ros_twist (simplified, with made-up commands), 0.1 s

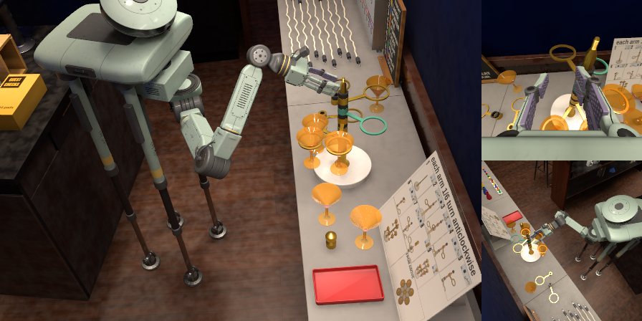R 768 21 1195, 86 25 -45, 28 -96 1, 47. Base. Camera 1134 -1266 2209, -35 62 -70, 92 38 -12

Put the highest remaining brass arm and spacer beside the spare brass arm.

twist: {linear: {x: 0.031, y: -0.107, z: 0.101}, angular: {x: 0.04, y: -0.02, z: -0.32}}
gripper: {position: 0.047}
cmd_vel: {linear: {x: 0.000, y: 0.000}, angular: {z: 0.00}}
